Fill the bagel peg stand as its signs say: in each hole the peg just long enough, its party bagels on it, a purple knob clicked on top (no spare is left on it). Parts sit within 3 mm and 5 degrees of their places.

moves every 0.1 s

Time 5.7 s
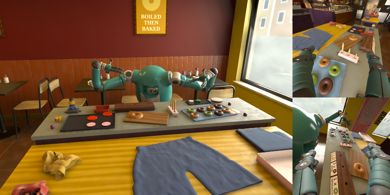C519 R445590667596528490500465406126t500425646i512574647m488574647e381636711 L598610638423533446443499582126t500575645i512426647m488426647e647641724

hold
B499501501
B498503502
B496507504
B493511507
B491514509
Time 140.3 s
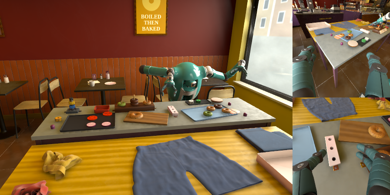C519 R548633642489563424401489505077t500453646i512547647m488547647e492596728 L733610740453533418413499550126t500575645i512426647m488426647e741642838

R552508496498482500500
R551508496498482500500e513505481
R551508496499482499500e514506481
R551507496499482499500e515510480
R552508496498482499500e517512479
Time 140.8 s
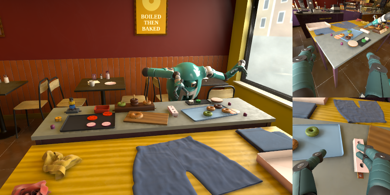C519 R577637640515562423405489472077t500453646i512547647m488546647e500601717 L733610740453533418413499550126t500575645i512426647m488426647e741642838

R551507496498482500500e519509480
R551508496499482500500e520509480
R552508495499482499500e522510480
R552509495498482499500e522512481
R551510496498482499500e524510482
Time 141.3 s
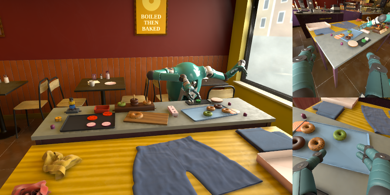C519 R603641638538560430417489445077t500453646i512547647m488546647e512606706 L733609740453533418413499550126t500575645i512426647m488426647e741642838

R550512496499482499500
R549512495499483498500
R544517496499485499500
R538517496499487499500
R527514497499491499500
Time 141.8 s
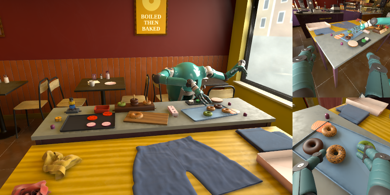C519 R631650636560558445439488421077t500453646i512547647m488546647e526612697 L733610740453533418413499550126t500575645i512426647m488426647e741642838

R516511499499494499500
R507507500
hold
hold
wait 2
R501505501
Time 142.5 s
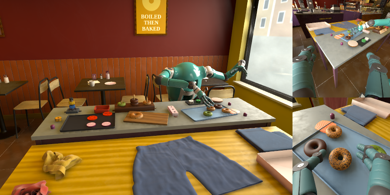C519 R636653636564557448444488418077t500453646i512547647m488546647e529615696 L733610740453533418413499550126t500575645i512426647m488426647e741642838

R501510501
R501514501
R501514500
R500513500
R500510500
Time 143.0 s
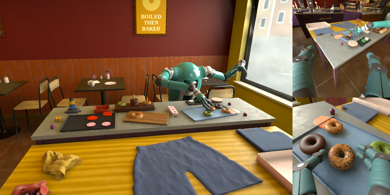C519 R636659636564557448444488418077t500453646i512547647m488546647e530619696 L733610740453533418413499550126t500575645i512426647m488426647e741642838

R500505500
R500502500
hold
Rt500507500i500491500m500492500
Rt500501500i500498500m500499500
Rt500505500i500496500m500497500
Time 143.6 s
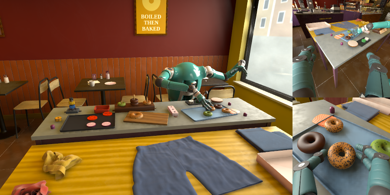C519 R636661636564557448444488418070t500456646i512543647m488543647e530620696 L733610740453533418413499550126t500575645i512426647m488426647e741642838

Rt500504500i500495500m500495500
Rm500495500
Rt500500499i500495500m500500499
Rt500503500i500499500m500499500
Rt500507499i500498499m500496499
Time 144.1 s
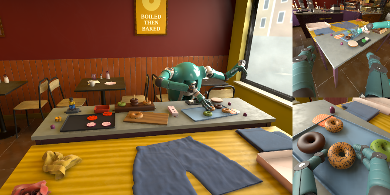C519 R636661636564557448444488418064t500458645i512537647m488542647e530620696 L733610740453533418413499550126t500575645i512426647m488426647e741642838

Ri500498500
Rt500507500i500497500m500492500
Rt500506500i500497500
Rt500506500i500496500m500491500
Rt500507499m500491499
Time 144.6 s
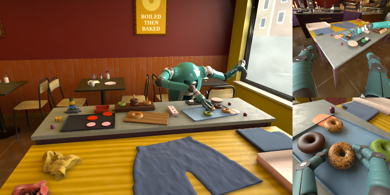C519 R636661636564557448444488418059t500461646i512534646m488540647e530620696 L733610740453533418413499550126t500575645i512426647m488426647e741642838

R500495500
R500487500e501488499
R494477500t500506499i500499499m500494499
R485469501500502500500t500505500
R473469502501503500500t500504500i500501500m500495500
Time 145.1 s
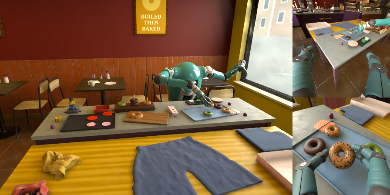C519 R632650636563557447442488419057t500462646i512533646m488540646e527613697 L733610740452533418413499550126t500575645i512426647m488426647e741642838

R462473503500504500500t500503500m500496500
R454480503500506500500
R450485503500506500500t500502499
R447488503500506500500
R446491503500506500500e464485529
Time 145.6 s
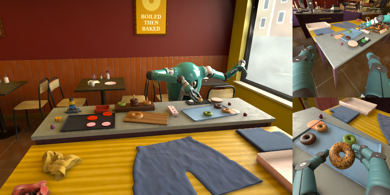C519 R605641637557557440434488426058t500462645i512534646m488540647e508606708 L733610740452533418413499550126t500575645i512426647m488426647e741642838

R446491503500507500500t500504500i500499500m500495500e467485532
R446491503500507500500m500494500e471484533
R446492504501507500500t500505500
R445492503501507500500t500504500m500495500
R445492503500506500500t500503500m500496500
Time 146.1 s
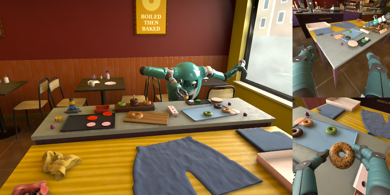C519 R576636639549557434425489435057t500463646i512534646m488539647e493598726 L733610740452533418413499550126t500575645i512426647m488426647e741642838

R446492503500506500500t500502500
R446491503500507500500i500501500m500497499
R445492503500507500500t500501499
R445492503500507501500t500501500
R446492503500507501500
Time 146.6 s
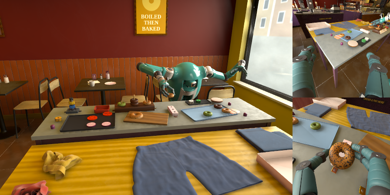C519 R546632640540557428417488445058t500461646i512534646m488539646e484592746 L733610740452533418413499550126t500575645i512426647m488426647e741642838

R446492503500507500500t500503500m500496500
R445494503500507500500t500505499i500499500
R447496502500507500500e496497522
R451498502500506500500t500504499
R461500502500505500500t500502500m500496500
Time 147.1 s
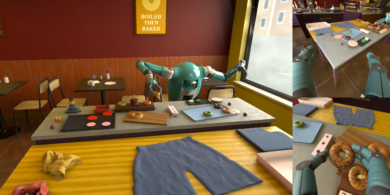C519 R520629641532557424412488454057t500463645i512534646m488539647e482588759 L733610740452533418413499550126t500575645i512426647m488426647e741642838

R472502502i500501500m500497500
R484502501500502500500t500501500
hold
hold
Rt500502500m500496500
R500500500t500503500i500499500
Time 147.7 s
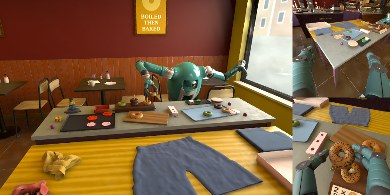C519 R512630642529557423410489457058t500462645i512535646m488539647e482588761 L733610740453533418413499550126t500575645i512426647m488426647e741642838

hold
hold
R493500502
R485501505t500502500m500497500
R477503508i500501500
R474505509t500501500
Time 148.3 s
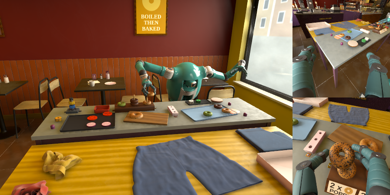C519 R506631644529557423410488457057t500462646i512534646m488539647e481588764 L733610740452533418413499550126t500575645i512426647m488426647e741642838

R480508506
R489511503
R496513501t500503499
R499513500i500499500
R500515500m500496499
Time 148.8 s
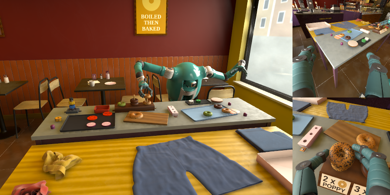C519 R500636646529557423410489457057t500462645i512535646m488539647e481590765 L733610740452533418413499550126t500575645i512426647m488426647e741642838

R500515499
R499515499m500497500
R499514500t500502500m500498500
R499508500t500501500m500499500
Rt500499500i500501500m500501500
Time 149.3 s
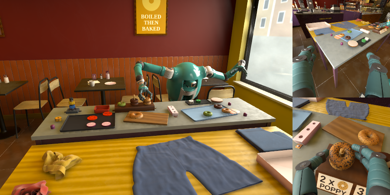C519 R500644646529557423410489457057t500462645i512534646m488539647e481591763 L733610740453533418413499550126t500575645i512426647m488426647e741642838

R500500500t500498500i500503500m500502500
Rt500496500i500504500m500504500
Rt500495500i500505500m500505500
Rt500491500i500511500m500508500
Rt500493500i500510500m500505500
